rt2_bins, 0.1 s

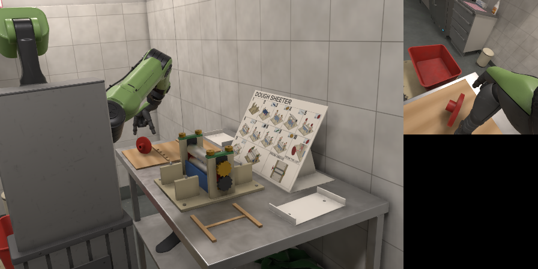R 539 -466 102, -19 10 -98, 89 44 -13, 67, tips 15 -9 124, 15 102 125, 6 44 74, -10 40 66. Base. Camera -933 119 533, 82 -49 -28, -53 -85 -6

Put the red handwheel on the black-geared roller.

0 125 130 129 131 133 129 77 128 128 128 128 128 128 128 128 128 128 128 128 128 128 128
